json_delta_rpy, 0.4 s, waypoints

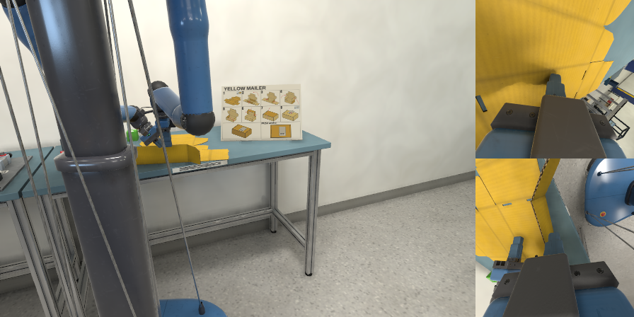R 371 -55 948, 20 0 -98, -98 -1 -20, 0. L 531 -4 866, 1 -58 -81, 0 -81 58, 0. Base. Camera -806 -338 1302, 94 0 -34, -1 -100 -4

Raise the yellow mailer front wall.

{"right": {"position": {"x": -0.2, "y": -23.6, "z": -0.3}, "rotation": {"roll": 1.4, "pitch": 0.9, "yaw": -8.6}, "grip": 0.43}, "left": {"position": {"x": -7.3, "y": 3.6, "z": 22.0}, "rotation": {"roll": 1.9, "pitch": 2.6, "yaw": 3.3}, "grip": 0.43}, "base": {"forward": 0.1, "left": 0.0, "turn_left": 0.0}}
